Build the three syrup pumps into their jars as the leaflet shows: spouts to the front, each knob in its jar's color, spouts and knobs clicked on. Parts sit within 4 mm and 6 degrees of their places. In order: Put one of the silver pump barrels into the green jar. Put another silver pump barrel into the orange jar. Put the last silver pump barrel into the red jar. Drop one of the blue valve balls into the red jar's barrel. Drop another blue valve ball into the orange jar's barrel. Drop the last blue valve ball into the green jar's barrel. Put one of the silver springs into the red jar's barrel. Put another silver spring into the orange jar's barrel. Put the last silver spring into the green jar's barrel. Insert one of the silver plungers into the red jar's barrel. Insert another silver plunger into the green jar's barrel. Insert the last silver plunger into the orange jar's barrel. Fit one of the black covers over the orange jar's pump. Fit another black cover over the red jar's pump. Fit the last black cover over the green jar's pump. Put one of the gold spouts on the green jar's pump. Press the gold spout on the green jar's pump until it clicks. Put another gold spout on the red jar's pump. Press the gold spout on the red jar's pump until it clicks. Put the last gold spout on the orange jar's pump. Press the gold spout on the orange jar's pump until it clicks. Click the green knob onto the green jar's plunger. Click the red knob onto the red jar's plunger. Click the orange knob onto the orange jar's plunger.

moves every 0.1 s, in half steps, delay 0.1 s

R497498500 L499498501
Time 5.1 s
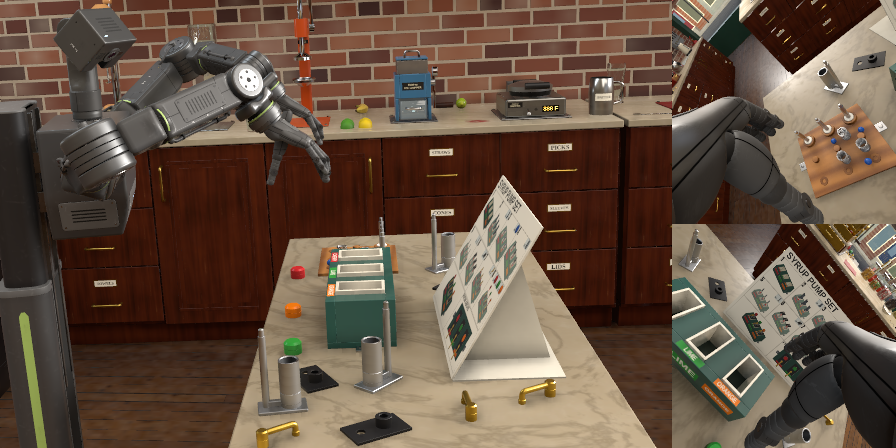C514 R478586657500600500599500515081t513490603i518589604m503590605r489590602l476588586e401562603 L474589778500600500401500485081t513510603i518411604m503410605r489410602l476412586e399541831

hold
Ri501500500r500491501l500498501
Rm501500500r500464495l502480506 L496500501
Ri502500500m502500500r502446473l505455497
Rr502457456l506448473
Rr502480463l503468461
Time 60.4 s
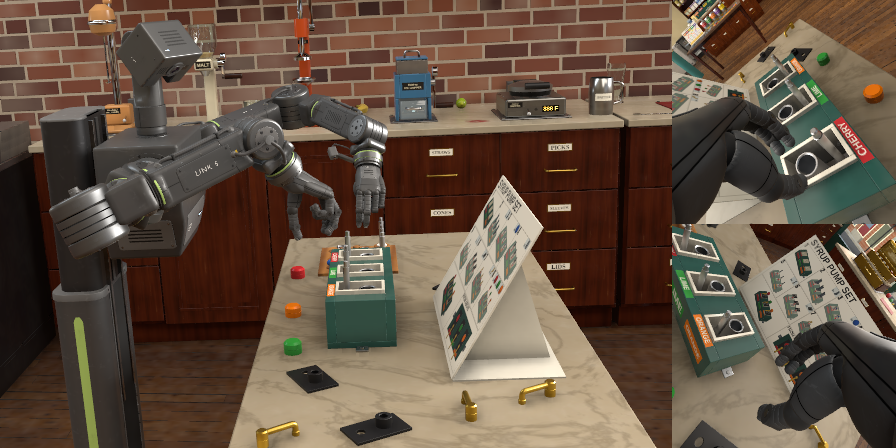C514 R485603622500600501586500550041t513512605i520566606m505566605r492534555l482532550e402583578 L507624721492600499498501600027t513481604i520441605m505441605r491466555l482467550e468571804

L448554625500544494500t501488497i499507499m500506498r500500498l500499498
L447554623500544494500t500501500i500499500m500499500r499500500l500500501
L447554623500544494500m500498501l500500501
L448554622500544494500
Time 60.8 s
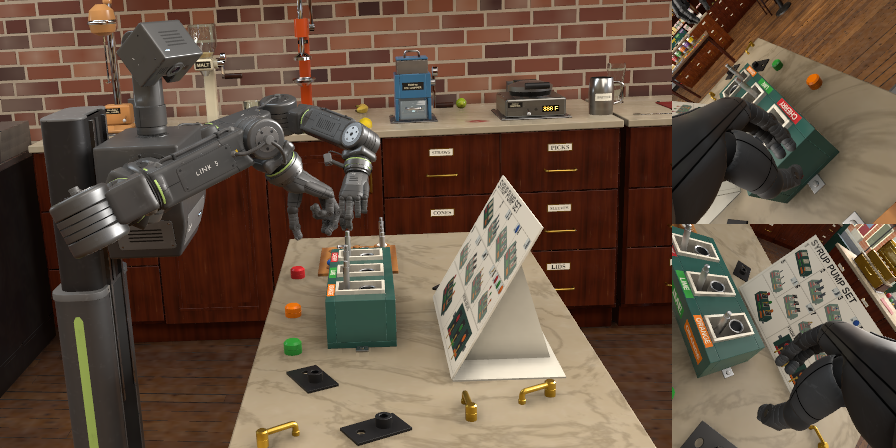C514 R485603622500600501586500550041t513512605i520566606m505566605r492534555l482532550e402583578 L499632741496600500522501598014t513473603i519446604m505446604r492466554l482467549e458578817

L450554621501542496500r500500501e437526547
L453554612500540497500
L463550586500530497500
L474546556500520500500
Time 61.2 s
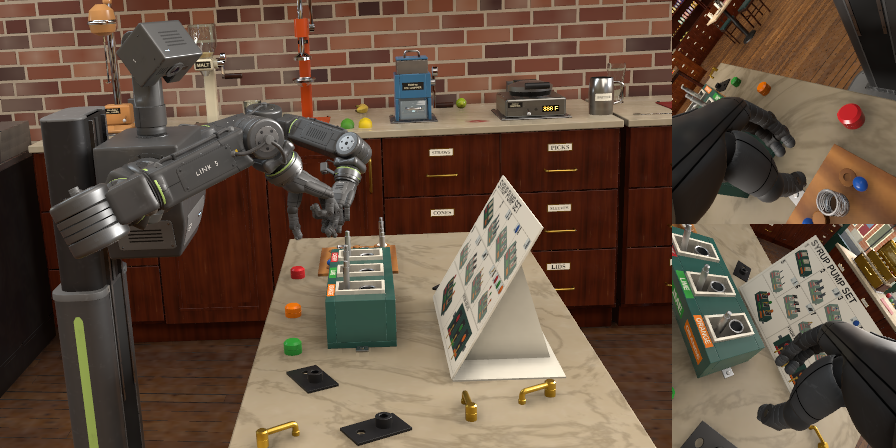C514 R485602622500600501586500550041t513512605i520566606m505566605r492534555l482532550e402583578 L492641761500600500544500590025t513480604i520442605m505442605r491466556l482467550e447584825

L487532529500512500500
hold
hold
hold
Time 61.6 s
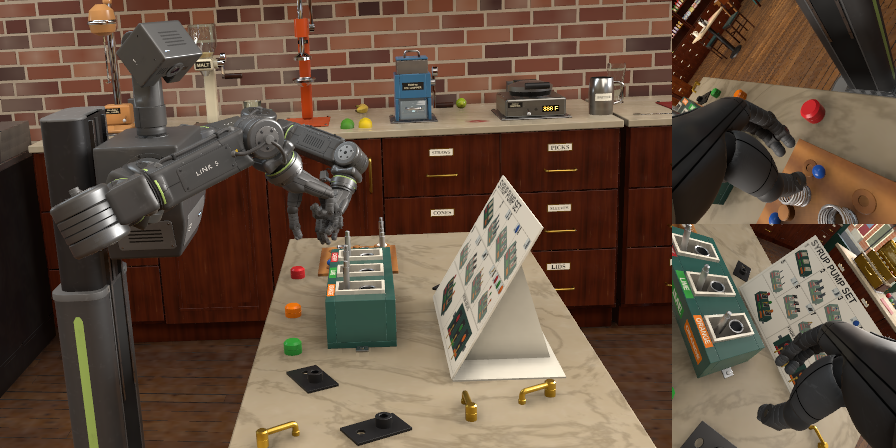C514 R485602622500600500586500550041t513512605i520566606m505566605r492534555l482532550e403583578 L489647768500600499552501585025t513480604i520442605m505442605r491466556l482467550e444586827

hold
L497500500500510500500
L497502500501520499500
L499506499503532500500e530490482
L499508499503538500500e534480478
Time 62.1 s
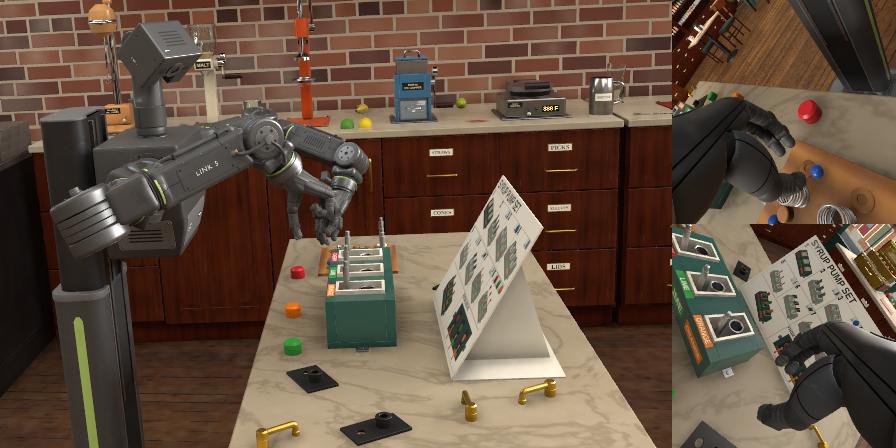C514 R485602622500600500586500550041t513512605i520566606m505566605r492534555l482532550e403583578 L489647768500600499556501583025t513480604i520442605m505442605r491466556l482467550e445586827

L499516499501540501500e539478474
L499528499500540500500e540486472
L499544499500530500500e533496477
L497556500500518500500
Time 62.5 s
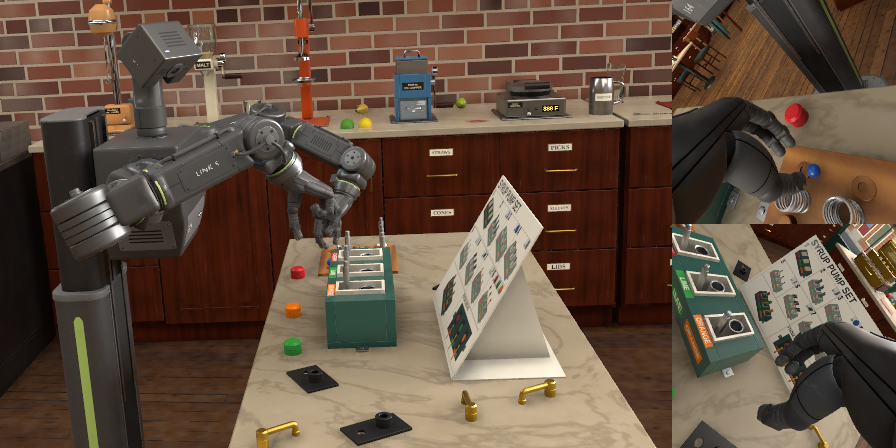C514 R485603622500600500586500550041t513512605i520566606m505566605r492534555l482532550e403583578 L489649768500600500573500568025t513480604i520442605m505442605r491466556l482467550e451584823

L499556501
L499548501
L499530501
hold
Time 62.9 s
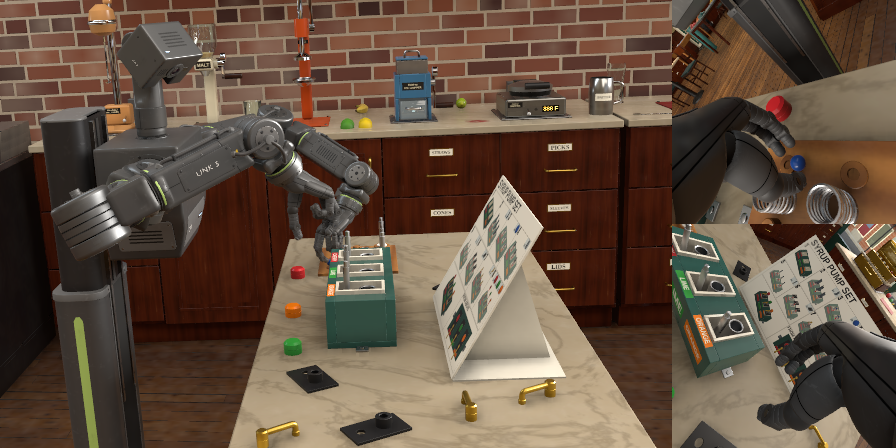C514 R485602622500600500586500550041t513512605i520566606m505566605r492534555l482532550e403584578 L489658768499600500578500562025t513480604i520442605m505442605r491466556l482467550e455586820

L497504500
hold
hold
hold
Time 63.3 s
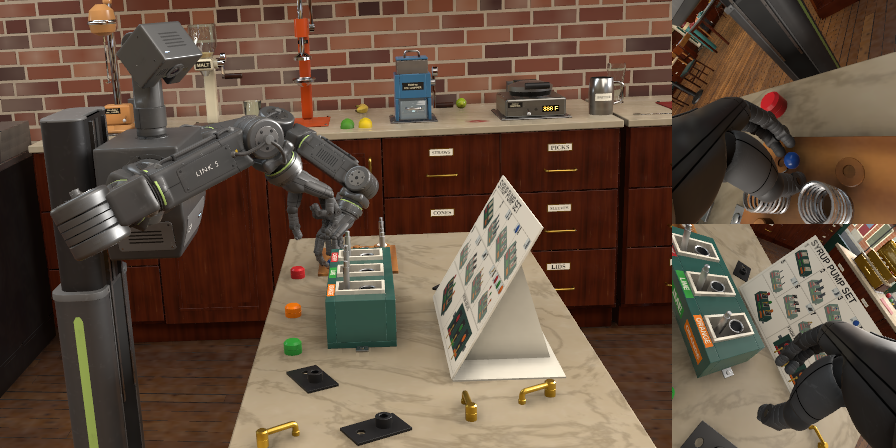C514 R485602622500600500586500550041t513512605i520566606m505566605r492534555l482532550e403583578 L489660768500600500578500562025t513480604i520442605m505443605r491466556l482467550e455586820

Lt500496500i500504500m500504500
L499500501
Lt500496500i500504500
Lt500496500i500504500m500504500
Li500504500
Lt500497500i500504500m500503500
